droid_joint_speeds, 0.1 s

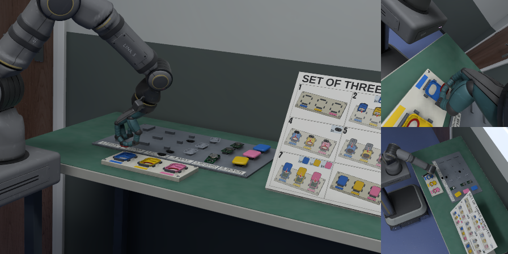R joints 80 28 39 111 8 63 -129, 327 -193 35, 0 -14 -99, 13 98 -14, 0, tips 15 33 90, 16 43 92, 6 37 55. Torso joints 484. Base. Camera -993 -1041 503, 86 44 -25, 47 -88 6

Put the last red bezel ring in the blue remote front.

[-0.08, 0.10, -0.04, -0.05, -0.20, 0.07, -0.16, 1.00, 0.000, 0.000, 0.000, 0.000, 0.000, 0.000, 0.000, 0.000, 0.000, 0.000, 0.000, 0.000, 0.00]
